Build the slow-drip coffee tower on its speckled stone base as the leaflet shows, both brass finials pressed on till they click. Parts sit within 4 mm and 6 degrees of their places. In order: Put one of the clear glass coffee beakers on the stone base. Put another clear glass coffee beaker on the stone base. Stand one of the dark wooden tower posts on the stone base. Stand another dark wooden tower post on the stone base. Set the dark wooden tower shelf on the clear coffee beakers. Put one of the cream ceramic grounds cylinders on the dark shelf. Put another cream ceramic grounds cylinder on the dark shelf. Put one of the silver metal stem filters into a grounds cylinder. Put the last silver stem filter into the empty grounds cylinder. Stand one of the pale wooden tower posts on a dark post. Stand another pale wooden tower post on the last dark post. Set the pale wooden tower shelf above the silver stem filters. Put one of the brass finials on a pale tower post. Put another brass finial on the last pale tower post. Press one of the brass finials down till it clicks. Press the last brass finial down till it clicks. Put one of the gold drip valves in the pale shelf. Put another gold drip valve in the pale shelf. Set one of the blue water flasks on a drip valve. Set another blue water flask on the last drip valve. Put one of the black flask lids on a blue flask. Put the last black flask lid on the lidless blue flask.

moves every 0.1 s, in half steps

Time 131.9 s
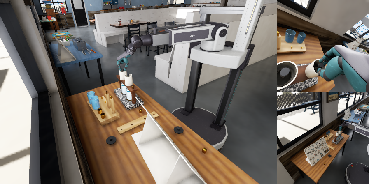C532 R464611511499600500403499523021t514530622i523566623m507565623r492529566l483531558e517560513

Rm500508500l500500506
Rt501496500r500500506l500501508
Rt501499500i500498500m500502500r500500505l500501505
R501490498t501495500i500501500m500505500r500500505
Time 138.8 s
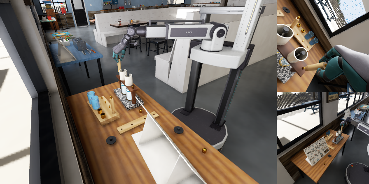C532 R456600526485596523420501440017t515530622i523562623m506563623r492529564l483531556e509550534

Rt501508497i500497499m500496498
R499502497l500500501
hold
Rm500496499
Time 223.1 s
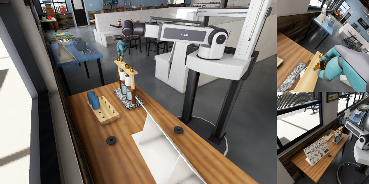C532 R464587510498600498455501589022t515528622i524566623m507566623r492528565l483531557e506539489

R500506496
R499508497
R499508497
R498510499
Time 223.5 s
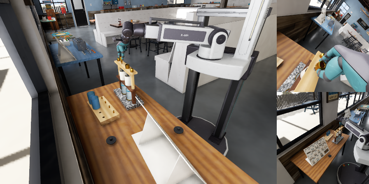C532 R464588510498600499455500589022t515528622i524566623m507566623r492528565l483531557e506541489

R499512497
R499510497
hold
hold
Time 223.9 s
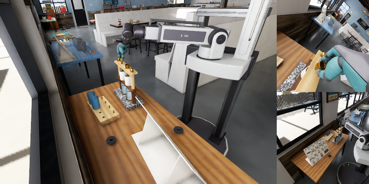C532 R464590510498600499455500589022t515528622i524566623m507566623r492528565l483531557e506542489

R498500499
hold
R499502497t502513497m499495498r499501498l501500500
R499512497
R501522498t502510498i499493499m500496499r500500499
R500524500t501504499i500498500m500499500l500500501
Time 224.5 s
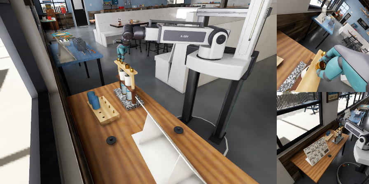C532 R464593510498600499455500589022t515528623i524565623m506565622r492529564l483531557e506545489

R498522499t500500499i500501500m501501500r500500501
R499512497t500500499m500501500
Rt500500499i500501500m500502500
Rt500499500i500501500
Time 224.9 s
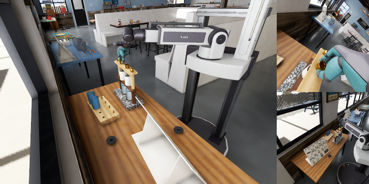C532 R464596510498600499455500589026t515526622i524567623m506567623r492529565l483531557e506547489

Rt500497500i500504500m500503500
Rt500494500i500510499m500507500r500500503l500500504
R498500499t500492500i500510499m500510500r499501505l500500505
Rt500493500i500507499r500501505l500500508
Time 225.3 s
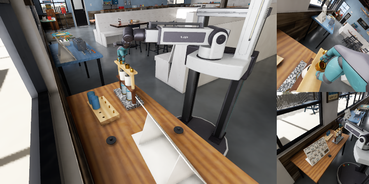C532 R464596510498600499455500589041t515520622i524577624m506575623r492529569l482531561e506547489

Rl500500504
Rr500501503l500500506
R499490497r499501503
R499470497r499501503l500500504
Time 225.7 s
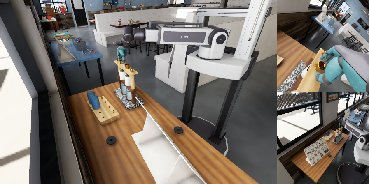C532 R464594510498600499455500589046t515517622i524578623m506578623r492531574l482531567e506546489

R485464490500494500500t500497500i500503500m500503500r499501503l500501502
R459476475497484496500t500494500i500506500m500507500r500501503l501501502
R436504462495474496500t500491500i500509500m500509500l501501502
R423536453494468495500t500490500i500509500m500510500l500501502
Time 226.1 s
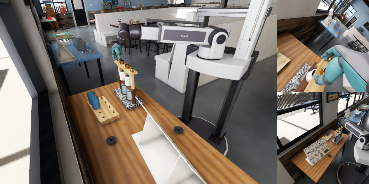C532 R454592505501600496443503582061t515510622i524586623m506586623r491532578l482532569e499542488

R418558449494466495500i500507500
R417566451494466495500
R417566451495464496500
R417566451495464496500t500499500
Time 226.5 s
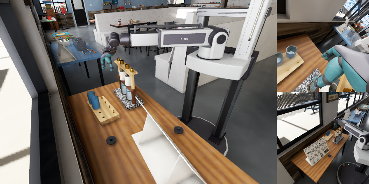C532 R437605495507600494424510564071t515505622i524591623m506591623r491532578l481532570e484551485

R418566449495466493500
R418566449495466493500
R418566449496464494500
R418568449496464494500
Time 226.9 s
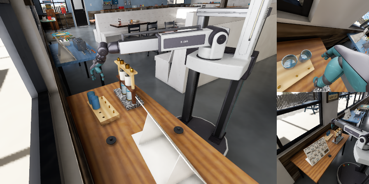C532 R420619484515599494411516543071t515504622i524591623m506591623r491532578l481532570e466562482

R421564453496466494500
R426560455498470495500
R443552466497476496500
R468546480498486499500
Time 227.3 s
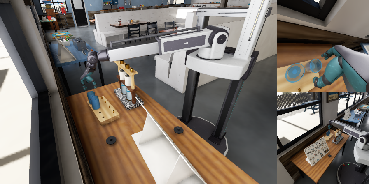C532 R406631476521598496405521524071t515504622i524591623m506591623r491532578l481532570e449572478

R488532492
R497514496
hold
R500500500500500500500
hold
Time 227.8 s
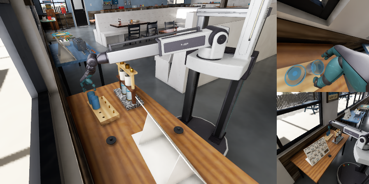C532 R405634476520598496405521523071t515504622i524591623m506591623r491532578l481532570e447576478

R500512500
R500536500500498500500
R500548500t500504500i500497500m500496500
R500544500498500499500t500507500i500493500m500493500
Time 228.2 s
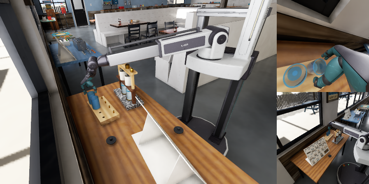C532 R405640476520598496405521522070t515505622i524590623m506590623r491532578l481532570e447581478

R501532498t500510500i500490500m500490500
R501514498500500500500t500509500i500493500m500495500
Ri500494500m500495500
Rt500498500m500499500l501500500
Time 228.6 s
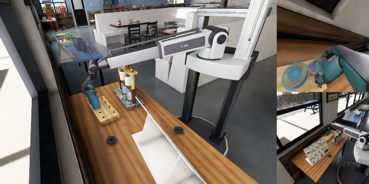C532 R405645476521598495405521522053t515513622i524582623m506582623r491532578l481532570e447585478

Rt500505499i499493500m500495499r500499496l501499498
Rt501513498i499491500m500492499l502499496
Rt501515498r500499496
Rt501518496i499488499m500490498r500499496l502500496
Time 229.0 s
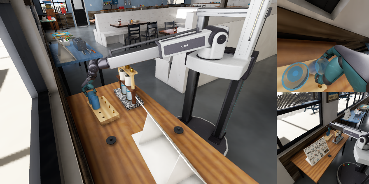C532 R405645476521598495405521522051t515513622i524579623m506579623r492531575l483531567e447585478

Rt501518497m500489498r500499496l502500496
Ri499487499r500499496l501499496
Rr500499496l501499496
Rt501516497i499489499m500491498r500499496l500499496
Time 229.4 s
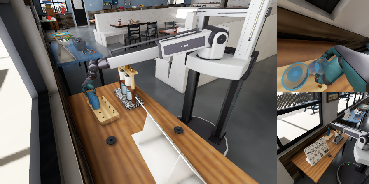C532 R405645476521598495405521522050t515513622i524578623m506578623r492530571l483530562e447585478

Rt501514497i499491499m500493498r500499496
Rt501512498m500494499r500499496l500500498
R503498499t501510498i499492499r500500496
Rr500500496l501501499
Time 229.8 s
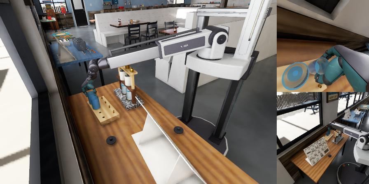C532 R406644476521598495405521522050t515514622i524579623m507579623r492529566l483530558e447585478

hold
Rr500500497
R500496500t501512498i499490500m500492499
R500482500t502517497i498488499m499490498
R501460498t502518497
R506430501
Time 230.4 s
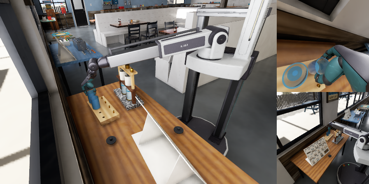C532 R405641476520598495405521522050t516513622i524579623m506579623r492529565l483531557e447581479

R514408507
R528400516
R543406525
R557414534
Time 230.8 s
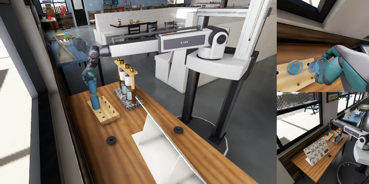C532 R411621480520598495405521522050t516513622i524579623m506578623r492529565l483531557e453564482

R564420538
R568422539
R568422539t500519496m501491498
R568422539
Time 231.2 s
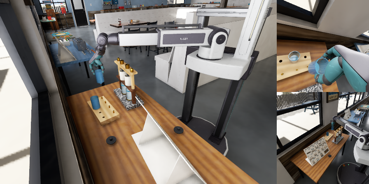C532 R425604488520598495405521522050t515513622i524579623m506578623r492529565l483531557e468549489

R567422541
R567424541t501518497
R568424539
R568422539
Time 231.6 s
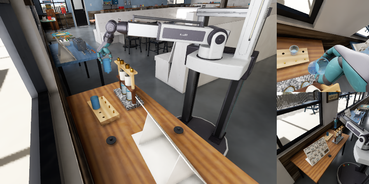C532 R440587497520598495405520522050t514513622i524578623m507579623r492529565l483531557e482535496

R568422539500500496500
R567424541
R565426540
R564438538
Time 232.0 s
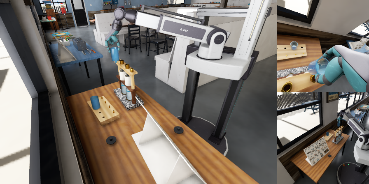C532 R455571506521598495405521522050t514513622i524578623m507579623r492529565l483531557e496522504

R559456533
R538492523
R514520509
R500522500t503518496
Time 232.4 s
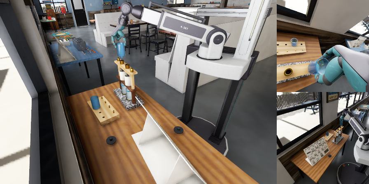C532 R464567511521598495405522522050t514513622i524578623m507579623r492529565l483531557e504520508

hold
hold
hold
R499502497502500501500
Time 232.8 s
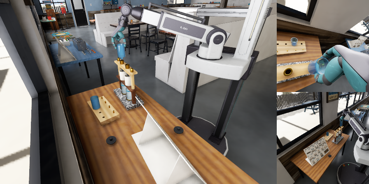C532 R464568511522597495405522522050t516514622i524579623m507579623r492529565l483531557e504520508

R496504498504500502500
R496506498504500502500t500517497i499488499
R497508496
R500510496
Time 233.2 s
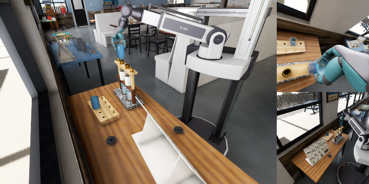C532 R463570511521598497405521522050t515514622i524579623m507579623r492529565l483531557e504522507

R499510497
R499510497
R499510497
hold
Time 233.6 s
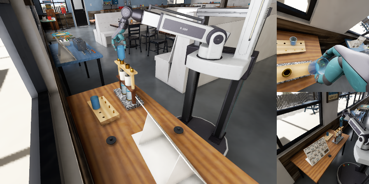C532 R463572511521598497405521522050t515514622i524578623m507578623r492529565l483531557e504523507

hold
hold
R498492499
R498482499
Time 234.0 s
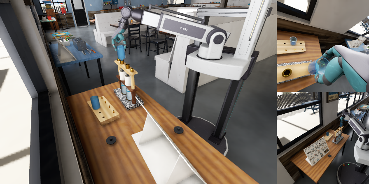C532 R463571511521598497405521522050t515513622i524578623m507578623r492529565l483531557e504523507

R498484499
hold
R499498497
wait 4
R497500496
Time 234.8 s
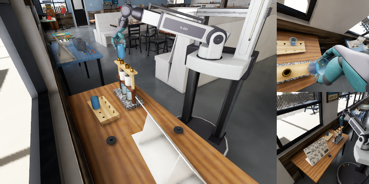C532 R463569511521598497405521522050t515513622i524578623m507578623r492529565l483531557e504521507

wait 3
R499500497
hold
R499504497
R499506497
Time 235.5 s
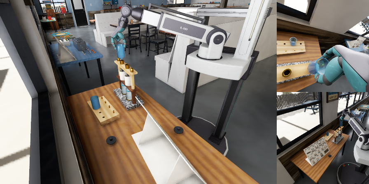C532 R463570511521598497405521522050t515513622i524578623m507578623r492529565l483531557e504521507

R499510497
R499512497
R499512497499500502500
R499510497
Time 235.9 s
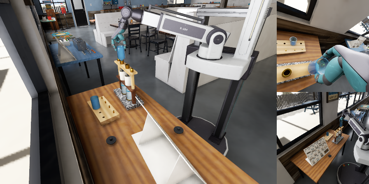C532 R463572511520598496405520522050t515513622i524578623m507578623r492529565l483531557e504524507

R499506497
hold
hold
R499512497t501514498i499491500m499493499
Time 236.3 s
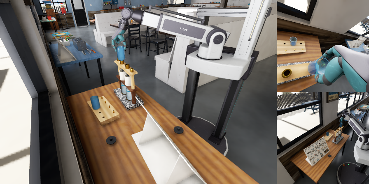C532 R463573511520598496405520522050t515513622i524578623m507578623r492529565l483531557e504524507

R499522497t500505500i500497500m500498500r500500499l500500501
R499518497t500499500i500500499m501500500r500500501l500500501
Ri500501500m501500500r499500500l501500500
Rt500499500m500501500r500500499l501500500
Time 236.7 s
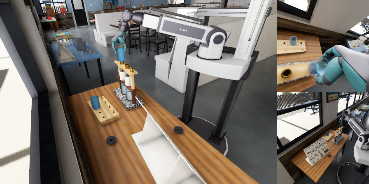C532 R463576511520598496405520522053t515512622i524580623m507580623r492529565l483531557e505527507

R499500497i500501500m500501500r500500499
Rt500497500i500503500m500503500
Rt500494500i500507500m500508500r500500503l500500502
Rt500492500i499509500m500510500r499501507l499500508
Rt500495499i499507499r499501505l499500507
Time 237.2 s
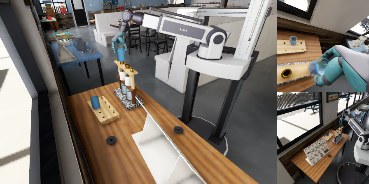C532 R463576511520598496405520522066t515506623i524587623m507587623r492529568l483530559e505527507

Rl499501509
R498496499r500501503
R498480499r500501503l500501505
R496464494r500501503l501501504
